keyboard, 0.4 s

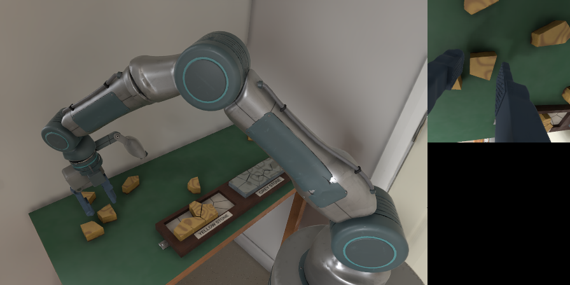R -261 584 576, 19 97 14, 77 -24 59, 49. Base. Camera 643, 3 55 83, 100 -5 0

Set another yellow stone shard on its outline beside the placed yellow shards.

> f5
